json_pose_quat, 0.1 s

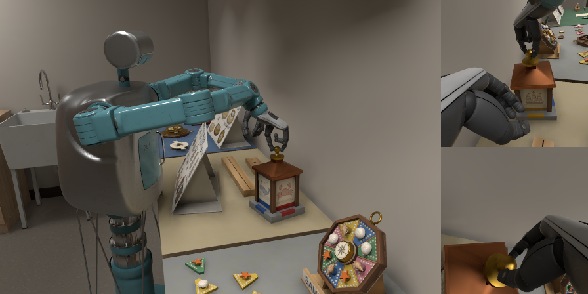R 593 39 250, 0 0 -100, 98 -22 0, 10, tips 16 29 125, 16 64 126, 6 45 69. L 486 223 252, -25 -43 -87, -87 50 0, 15, tips 15 -32 124, 21 -62 125, 4 -62 125. Base. Camera 566 -1136 648, -14 94 -32, 99 14 -4
{"right": {"position": [0.593, 0.039, 0.250], "rotation": [0.001, 0.780, 0.626, 0.001], "gripper": 0.010, "thumb": [0.016, 0.029, 0.125], "index": [0.016, 0.064, 0.126], "middle": [0.006, 0.045, 0.069]}, "left": {"position": [0.486, 0.223, 0.252], "rotation": [0.222, 0.483, -0.837, 0.129], "gripper": 0.015, "thumb": [0.015, -0.032, 0.124], "index": [0.021, -0.062, 0.125], "middle": [0.004, -0.062, 0.125]}, "base": [0.000, 0.000, 0.000]}

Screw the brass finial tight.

{"right": {"gripper": 0.016, "thumb": [0.016, 0.025, 0.125], "index": [0.015, 0.069, 0.126], "middle": [0.006, 0.045, 0.068]}, "left": {"thumb": [0.015, -0.031, 0.124]}}
